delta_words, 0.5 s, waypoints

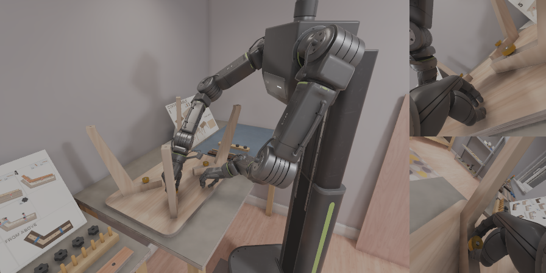R -124 536 715, 0 100 0, -49 0 -87, 19, tips 6 22 103, 19 52 105, 6 56 105, -9 36 47, -18 35 43. L 5 573 805, -34 94 8, 91 35 -22, 10, tips 13 -30 103, 17 -52 106, 3 -52 105, -11 -52 102, -23 -54 92. Base. Camera 605, 0 39 92, 100 1 0

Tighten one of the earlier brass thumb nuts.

R left 3 up 1 away 1 cw 5 close 15t516543474i498479490m497476487r500499500l501499500 L right 1 down 10 near 2 tipaway 0 open 28t501528503i500500500m500500501r500500500l500500500 B500500500
